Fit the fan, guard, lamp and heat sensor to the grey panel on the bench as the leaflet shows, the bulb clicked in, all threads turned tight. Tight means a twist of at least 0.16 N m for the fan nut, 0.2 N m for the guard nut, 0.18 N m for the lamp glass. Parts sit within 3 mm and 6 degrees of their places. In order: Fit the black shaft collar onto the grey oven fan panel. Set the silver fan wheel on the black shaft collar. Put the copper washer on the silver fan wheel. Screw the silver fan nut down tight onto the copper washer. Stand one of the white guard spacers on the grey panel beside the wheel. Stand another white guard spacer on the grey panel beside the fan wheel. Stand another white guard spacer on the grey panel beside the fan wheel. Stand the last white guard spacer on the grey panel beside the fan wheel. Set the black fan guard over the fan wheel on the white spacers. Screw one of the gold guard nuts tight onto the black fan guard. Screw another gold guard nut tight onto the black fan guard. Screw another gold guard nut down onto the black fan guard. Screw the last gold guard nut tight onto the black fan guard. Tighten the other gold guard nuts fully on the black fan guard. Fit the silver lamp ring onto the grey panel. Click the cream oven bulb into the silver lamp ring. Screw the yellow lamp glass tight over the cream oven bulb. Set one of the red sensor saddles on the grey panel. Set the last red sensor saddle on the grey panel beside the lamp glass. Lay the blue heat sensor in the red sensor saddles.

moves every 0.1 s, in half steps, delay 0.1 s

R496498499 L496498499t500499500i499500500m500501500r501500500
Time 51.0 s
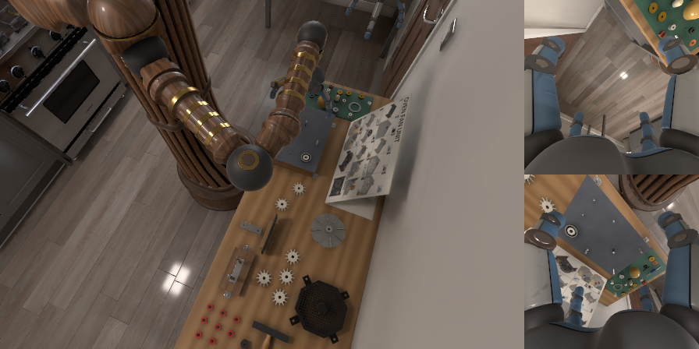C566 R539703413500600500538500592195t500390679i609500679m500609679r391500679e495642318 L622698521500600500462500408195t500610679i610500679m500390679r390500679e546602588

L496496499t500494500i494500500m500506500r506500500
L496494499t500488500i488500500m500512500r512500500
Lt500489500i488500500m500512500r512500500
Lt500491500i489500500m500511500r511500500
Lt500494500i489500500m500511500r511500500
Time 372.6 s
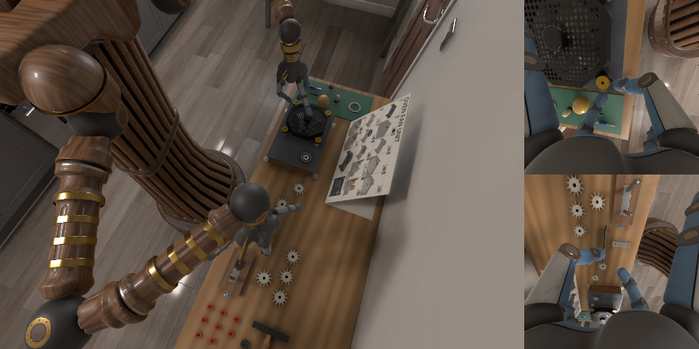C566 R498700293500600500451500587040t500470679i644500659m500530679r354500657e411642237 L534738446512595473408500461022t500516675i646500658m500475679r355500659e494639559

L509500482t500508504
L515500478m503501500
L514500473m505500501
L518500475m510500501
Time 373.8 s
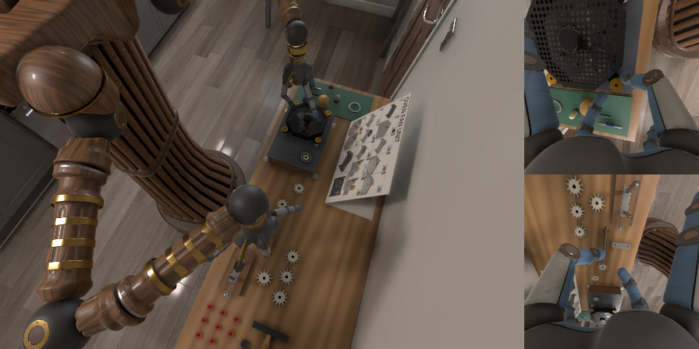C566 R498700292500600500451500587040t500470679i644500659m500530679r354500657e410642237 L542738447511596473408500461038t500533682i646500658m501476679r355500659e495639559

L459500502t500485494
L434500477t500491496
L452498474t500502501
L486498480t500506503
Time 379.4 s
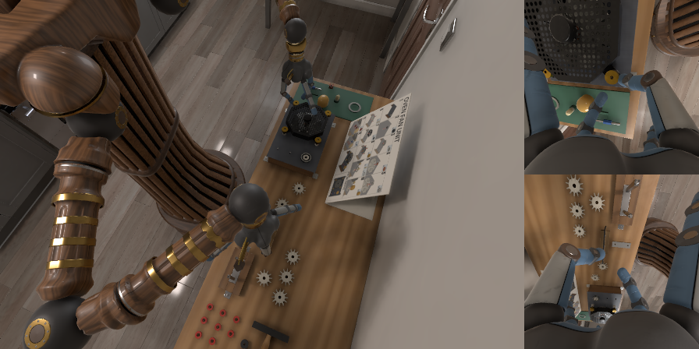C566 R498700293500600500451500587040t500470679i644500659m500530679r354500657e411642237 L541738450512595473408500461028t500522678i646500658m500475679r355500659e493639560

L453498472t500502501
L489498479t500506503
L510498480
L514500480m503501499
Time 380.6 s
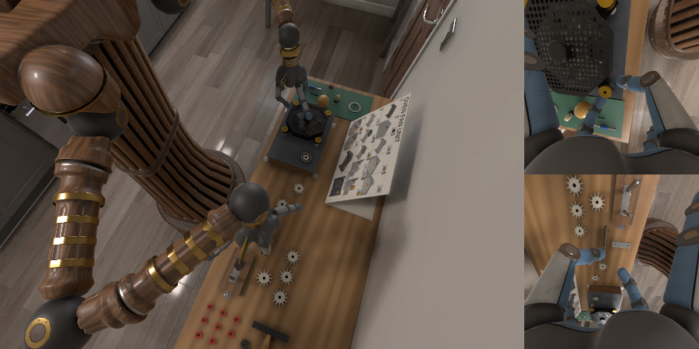C566 R498700293500600500451500587040t500470679i644500659m500530679r354500657e410642237 L536738443512596473408501460037t500525679i646500658m499468682r355500659e498642556

L530500494m508513495
L550498514m504512495
L537498520m504506497
L512498519m503500500
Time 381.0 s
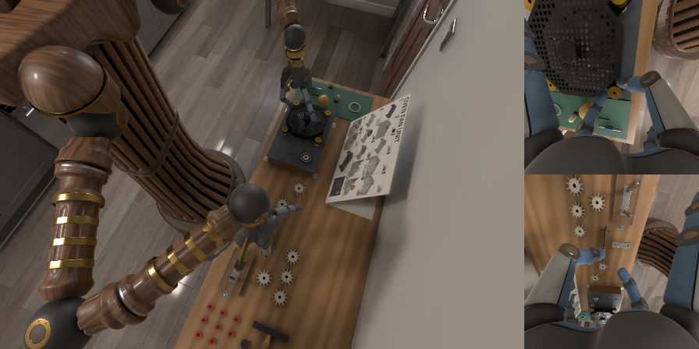C566 R498700293500600500451500587040t500470679i644500659m500530679r354500657e410642237 L543738442511596473408500461027t500529680i646500658m503483676r355500659e500640555

L501500526t500494498m502497501
L497502535t500491497m501496502
L499502538t500489496m496494503
L494500532t500487495m495495502
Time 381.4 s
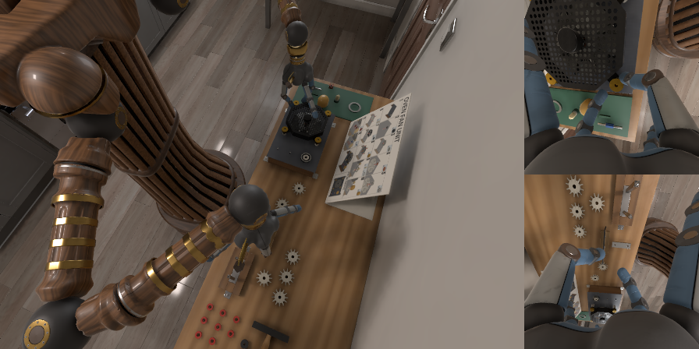C566 R498700292500600500451500587040t500470679i644500659m500530679r354500657e410642237 L542738447511596473408500461033t500533682i646500658m506480677r355500659e495639558

L464500506t500486494m495496501
L435500480t500490496
L450498473t500501500e503522497
L484498479t500505502e512518490
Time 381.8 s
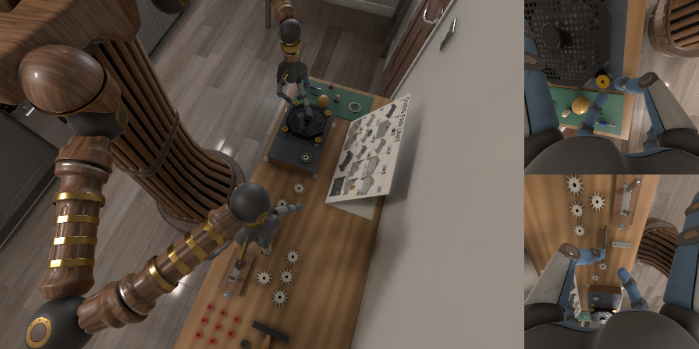C566 R498700293500600500451500587040t500470679i644500659m500530679r354500657e411642237 L534739447512595473408500461023t500518676i646500658m500475678r355500659e493641560

L507500481e523506483
L517500478t500504501
L516500474t500502501
L516500474m506501501
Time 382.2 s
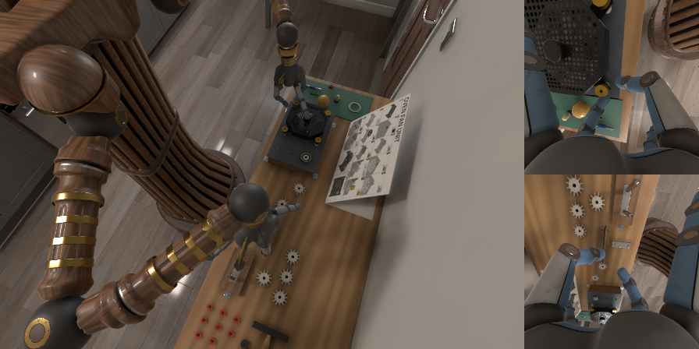C566 R498700293500600500451500587040t500470679i644500659m500530679r354500657e411642237 L535738443512596473408501460031t500524678i646500658m491474678r355500659e497642557

L533500491m509503501
L550500510m509506499
L537498520m507504499
L511498521m502501499
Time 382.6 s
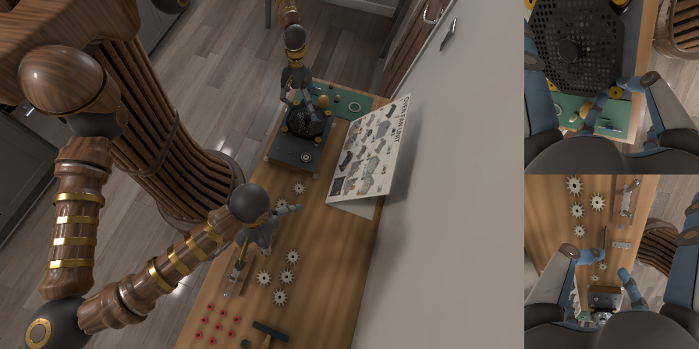C566 R498700292500600500451500587040t500470679i644500659m500530679r354500657e410642237 L543739442511596473408500461035t500529681i646500658m500475679r355500659e500640555

L498502529t500493498m499500500
L495502537t500491497
L498502540t500488495
L494502534t500486494
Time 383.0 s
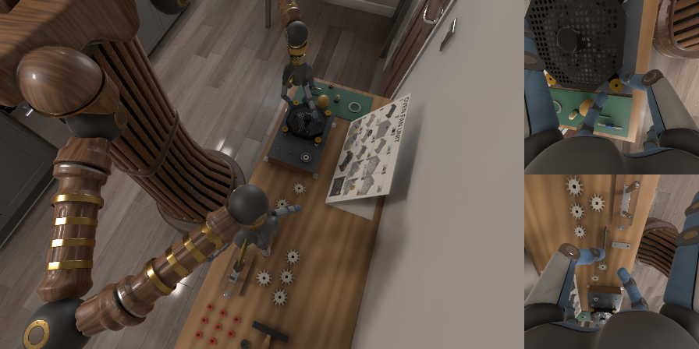C566 R498700292500600500451500587040t500470679i644500659m500530679r354500657e410642237 L542738446511595473408499461038t500534682i646500658m500476679r355500659e496640557

L464500506t500486494
L434498477t500491496
L448498472t500501501e503522497
L484498479t500505503e512518492
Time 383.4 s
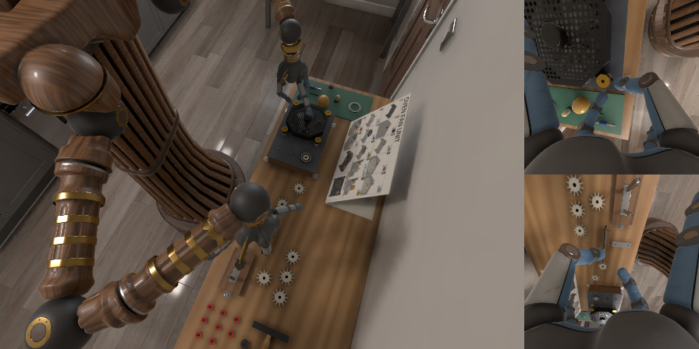C566 R498700293500600500451500587040t500470679i644500659m500530679r354500657e411642237 L534739447512595473408500461023t500518676i646500658m500476679r355500659e493641560

L508500479t500506503e525504484
L517500478e529504479
L516500474m505499500
L516500474m511498501
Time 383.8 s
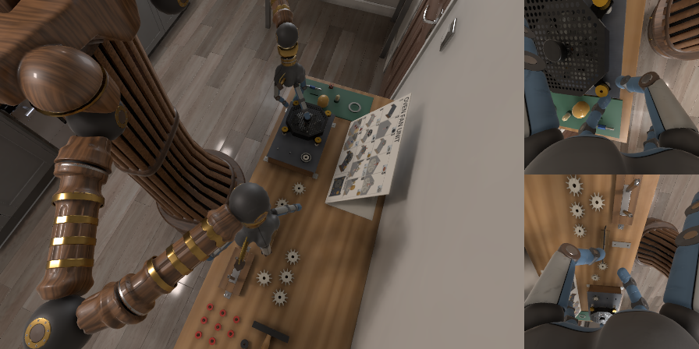C566 R498700293500600500451500587040t500470679i644500659m500530679r354500657e411642237 L536738443512596473408500460029t500524679i646500658m490476678r355500659e497642557

L533500491m514500501
L550502508m515503500
L537500520m506503499
L509498521m501501500
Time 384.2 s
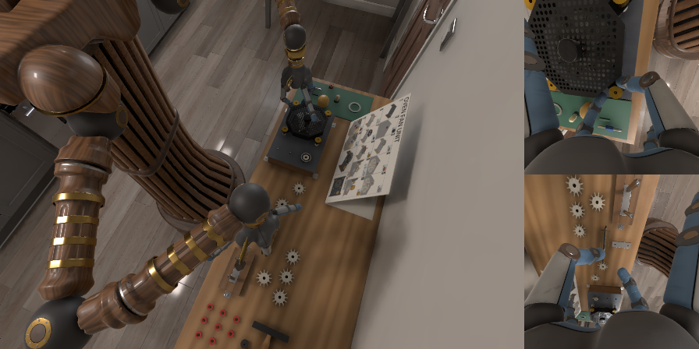C566 R498700293500600500451500587040t500470679i644500659m500530679r354500657e410642237 L542739442511596473408500461032t500526680i646500658m501475679r355500659e500642555

L498500527t500494497
L495502537t500492496m499500500
L499502532t500489495m498500500
Lt500486495
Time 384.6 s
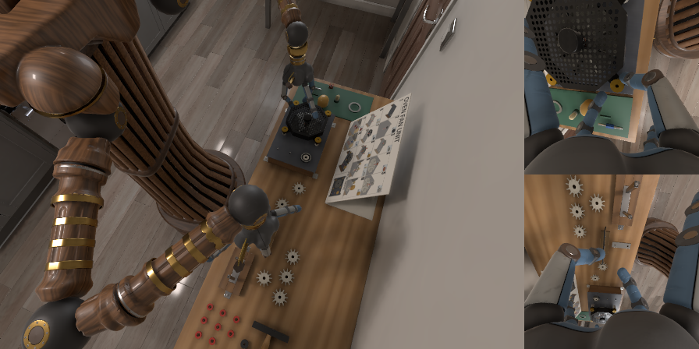C566 R498700292500600500451500587040t500470679i644500659m500530679r354500657e410642237 L542739446511596473408499461038t500533682i646500658m502476679r355500659e495640558

Lt500485494
Lt500484494
Lt500484493
L507498505t500484493
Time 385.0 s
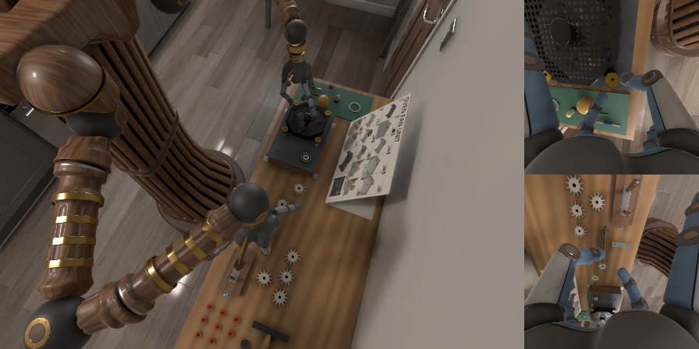C566 R498700293500600500451500587040t500470679i644500659m500530679r354500657e411642237 L542739448511596473408499461035t500530681i646500658m500476679r355500659e495640558

L505498515t500483492
L494498515t500483492
L458498493
L433498475t500496498
